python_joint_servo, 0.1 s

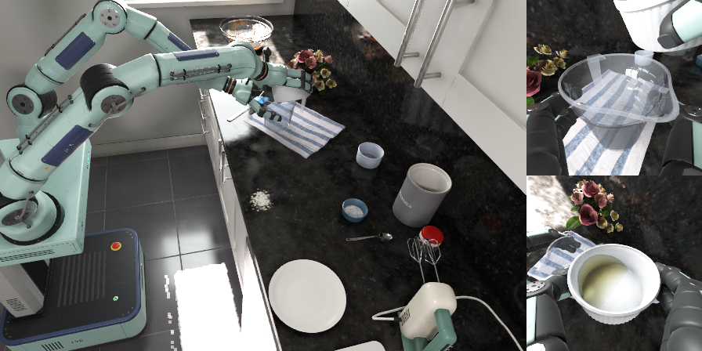R joints -25 50 -13 53 -5 38 28, 901 24 222, 70 36 -61, 68 -58 45, 118, tips 0 -71 177, 15 71 179, -15 68 178. L joints -13 45 -13 89 -25 -26 110, 895 110 88, 88 -32 -34, -34 -94 0, 107, tips 0 68 177, 15 -63 178, -15 -61 178. Torso joints 435. Camera 497 -1004 913, 22 67 -71, 97 -25 6
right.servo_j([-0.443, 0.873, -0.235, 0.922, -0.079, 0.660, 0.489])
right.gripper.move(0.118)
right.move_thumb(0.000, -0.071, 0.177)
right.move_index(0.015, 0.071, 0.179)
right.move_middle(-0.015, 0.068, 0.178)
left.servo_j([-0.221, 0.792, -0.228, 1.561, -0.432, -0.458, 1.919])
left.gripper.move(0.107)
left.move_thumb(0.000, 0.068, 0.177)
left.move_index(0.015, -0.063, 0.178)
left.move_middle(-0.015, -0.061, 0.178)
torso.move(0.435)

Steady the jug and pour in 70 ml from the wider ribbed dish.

right.servo_j([-0.469, 0.879, -0.268, 0.912, -0.109, 0.673, 0.496])
right.gripper.move(0.103)
right.move_thumb(0.000, -0.039, 0.177)
right.move_index(0.015, 0.046, 0.180)
right.move_middle(-0.015, 0.040, 0.178)
left.servo_j([-0.222, 0.792, -0.230, 1.562, -0.430, -0.459, 1.918])
left.gripper.move(0.092)
left.move_thumb(0.000, 0.055, 0.178)
left.move_index(0.015, -0.052, 0.178)
left.move_middle(-0.015, -0.053, 0.178)
